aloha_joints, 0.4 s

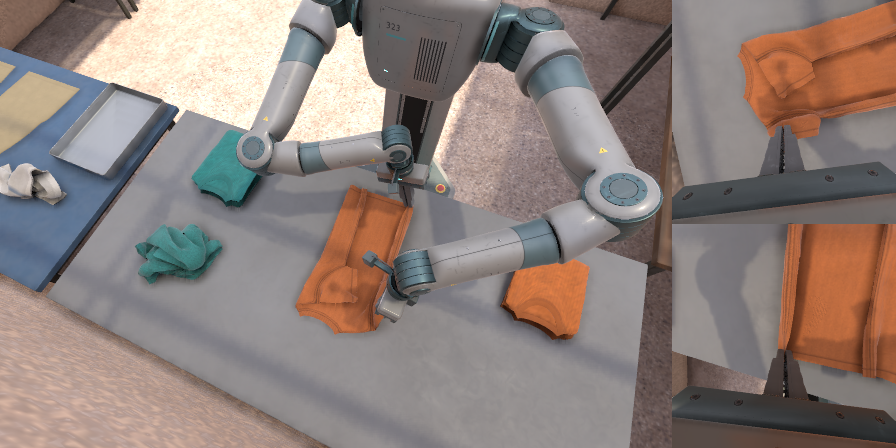R joints 69 9 -91 126 64 -86 115, 358 106 45, 0 25 -97, 0 -97 -25, 3. L joints 97 31 -110 91 96 -63 -35, 682 137 96, 10 -15 -98, -99 4 -10, 3. Torso joints 694. Base. Camera 863 145 979, -35 -21 -91, -39 92 -6
[1.696, 0.536, -1.923, 1.581, 1.672, -1.100, -0.604, 0.02, 1.204, 0.159, -1.583, 2.200, 1.120, -1.493, 2.011, 0.02, 0.694, 0.000, 0.000, 0.000]

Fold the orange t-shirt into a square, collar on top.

[1.742, 0.364, -1.980, 1.566, 1.585, -1.204, -0.435, 0.00, 1.174, 0.259, -1.566, 2.275, 1.066, -1.413, 1.982, 0.04, 0.694, 0.000, 0.000, 0.000]
